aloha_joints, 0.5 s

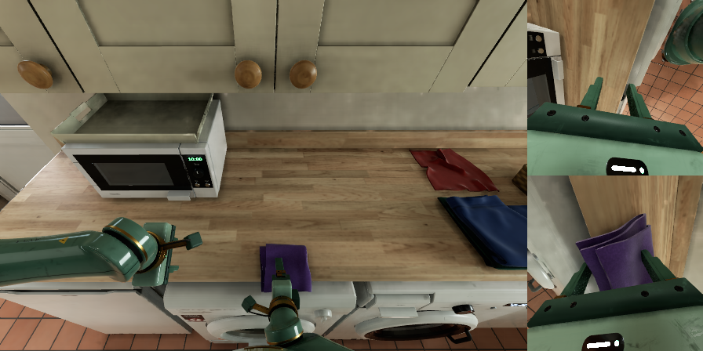R joints 5 15 -68 90 -26 -74 17, 339 -44 904, 81 1 -59, 59 1 81, 88. L joints 52 57 -85 139 66 -102 25, 322 209 1086, 37 0 -93, -93 -1 -37, 43. Torso joints 545. Base. Head 0 46. Camera 99 0 1584, 70 0 -72, 0 -100 0
[0.911, 1.003, -1.477, 2.429, 1.149, -1.784, 0.438, 0.39, 0.081, 0.258, -1.184, 1.562, -0.446, -1.300, 0.294, 0.80, 0.545, 0.000, 0.000, 0.000, 0.001, 0.799]

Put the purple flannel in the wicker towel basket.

[0.911, 1.003, -1.477, 2.429, 1.149, -1.784, 0.438, 0.39, 0.084, 0.278, -1.189, 1.635, -0.400, -1.351, 0.272, 0.76, 0.545, 0.000, 0.000, 0.000, 0.001, 0.800]
